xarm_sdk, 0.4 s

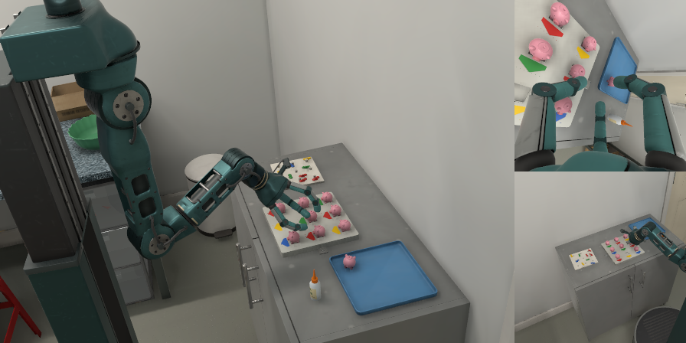R 457 92 99, 69 -33 -64, 1 -88 47, 47, tips 0 -32 152, 28 16 152, -28 16 153. Base. Camera 251 -992 943, 7 84 -53, 98 -15 -11
arm.set_servo_cartesian([457.0, 92.4, 98.9, 144.0, -37.6, 24.2])
arm.set_gripper_position(273)
arm.move_thumb(0.0, -31.9, 152.3)
arm.move_index(27.8, 16.0, 152.4)
arm.move_middle(-27.7, 16.0, 152.6)
base.move(0.0, 0.0, 0.0)

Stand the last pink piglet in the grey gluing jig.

arm.set_servo_cartesian([498.2, 80.9, 102.0, 115.8, -20.8, 69.6])
arm.move_thumb(0.0, -32.0, 152.3)
arm.move_index(27.6, 15.8, 151.8)
arm.move_middle(-27.6, 15.8, 152.0)
